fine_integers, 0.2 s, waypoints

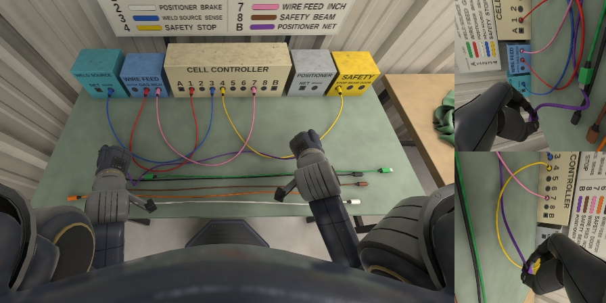R 353 -257 107, 24 -68 -69, 90 42 -10, 3, tips 16 34 124, 15 60 126, 7 45 63, -10 43 56, -22 42 51. L 315 346 103, 21 74 -64, -97 25 -3, 3, tips 15 -35 124, 16 -60 126, 7 -45 63, -10 -43 56, -22 -42 51. Base. Head 0 63. Camera 94 0 621, 45 0 -89, 0 -100 0
35313,-25712,10729,12677,20772,-6624,308,1595,3439,12387,1548,6000,12585,683,4495,6264,-1046,4322,5572,-2187,4162,5106,31453,34556,10335,-14559,18506,6414,278,1467,-3501,12448,1550,-6030,12607,672,-4528,6262,-973,-4338,5552,-2185,-4154,5071,0,0,0,-9,11010

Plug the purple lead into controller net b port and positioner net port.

37683,-25957,11731,11730,21074,-6206,6,1695,4827,11935,1813,4447,12038,679,4503,6267,-1070,4358,5542,-2143,4157,5108,34329,29979,11148,-13424,19097,5970,0,1801,-5099,11900,1792,-4442,12058,669,-4538,6268,-984,-4297,5555,-2142,-4142,5103,-9,3,0,-14,11006
